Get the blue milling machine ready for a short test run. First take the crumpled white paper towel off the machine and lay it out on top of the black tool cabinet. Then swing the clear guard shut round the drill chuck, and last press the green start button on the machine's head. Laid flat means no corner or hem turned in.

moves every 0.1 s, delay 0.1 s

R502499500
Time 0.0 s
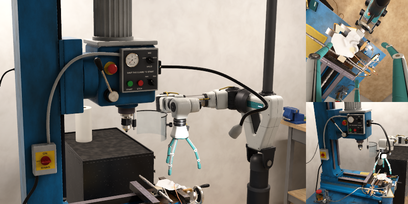C510 R531674776500600500552500414175t500404700i583548700m417548700e519615866

R502500506498500500500t500506500i495497500m505497500
R503503516494499500500t500512500i490494500m510494500
R504506529489498500500t500512500i490494500m510494500
R504509542484497500500t500511500i491495500m509495500
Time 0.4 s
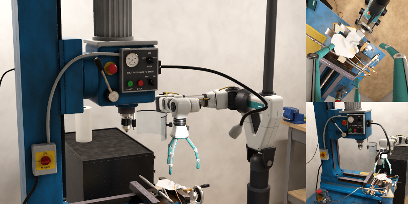C510 R532675780500600494553495415157t500415700i573542700m427542700e518617874

R502510548480496500500t500511500i490495500m510495500
R499510549478496499500t500511500i491495500m509495500
R494510545478495497500t500511500i491495500m509495500
R489509539478494495500t500511500i491494500m509494500
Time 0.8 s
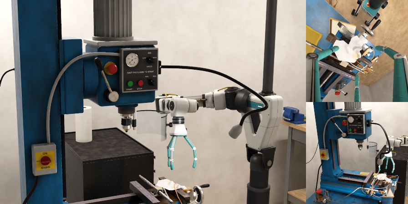C510 R531678794502596471556475421130t500430700i562536700m438536700e520624905

R482508533479494494500t500511500i491494500m509494500
R475507527480494492500t500511500i490494500m510494500
R467506522481494490500t500511500i490495500m510495500
R459506517483494487500t500511500i490495500m510495500
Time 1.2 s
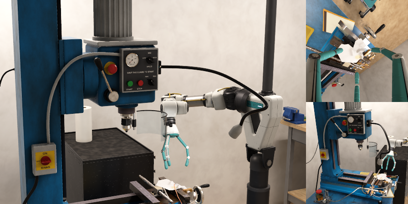C510 R524680803513585450558452434101t500444700i550529700m450529700e530627929

R454507515485496484500t500512500i490494500m510494500
R451507513488497481500t500510500i490494500m510494500
R454507514492498480500t500505500i496497500m504497500e496506491
R460506515495499481500t500503500i496497500m504497500
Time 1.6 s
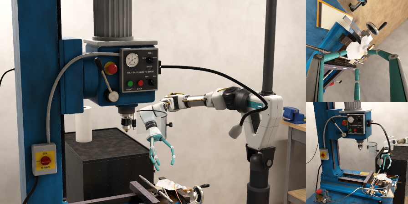C510 R509682808531572438549432445075t500457700i538522700m462522700e532628932

R470505514497500484500t500505499i494497499m506497499
R479504512499501488500t500512498i486492498m514492498
R489502508500500493500t500499500i499500500m501500500
Ri504502501m496502501
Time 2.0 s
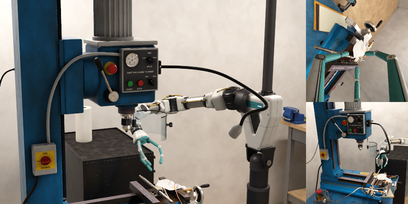C510 R501684812542565436537424447055t500465699i529517699m471517699e530630928

R500499501500500499500i507504501m493504501
hold
hold
hold
hold
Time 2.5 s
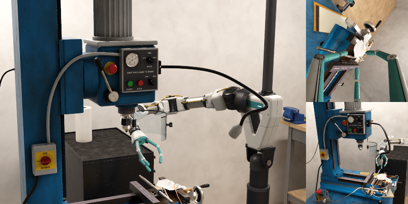C510 R500684812543564436536423447070t500458700i536521700m464521700e530630927

hold
R503498499
R504498499
hold
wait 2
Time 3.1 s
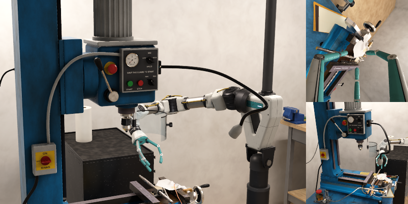C510 R501684812543564436536423447070t500458700i536521700m464521700e530630928

hold
R504506495t500506500i495497500m505497500
R508514490t500511500i490494500m510494500
R511521485t500512500i489494500m511494500
R513524482t500503499i496498499m504498499
